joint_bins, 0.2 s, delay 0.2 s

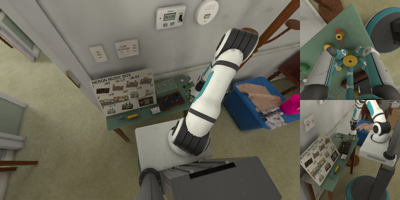R joints 41 51 111 0 18 -137, 412 -302 24, 0 0 -100, -10 99 0, 33, tips 0 -22 147, 22 -7 146, 15 21 146, -15 21 147, -23 -8 146. Torso joints 767. Camera 5 171 915, 46 -10 -88, -21 -98 0

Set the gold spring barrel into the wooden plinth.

122 112 141 128 131 132 30 128 128 128 128 128 128 128 128 128 128 128 128 128 128 128 128
